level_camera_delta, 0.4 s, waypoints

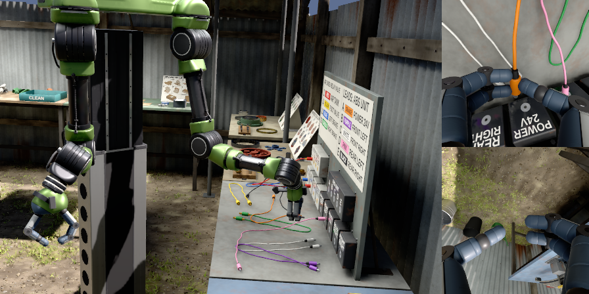R -418 573 1147, 13 97 -23, 87 0 50, 24, tips 0 -21 130, 12 20 130, -12 20 130. L 317 668 1647, 16 98 13, 39 -18 90, 6, tips 0 12 129, 12 -12 130, -12 -11 130. Base. Camera 766, 1 24 97, 100 -5 0

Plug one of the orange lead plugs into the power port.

R501500500500500500501t500499500i500500500m500500500 L573545497478470499494t500486492i500515490m500516487 B500500500
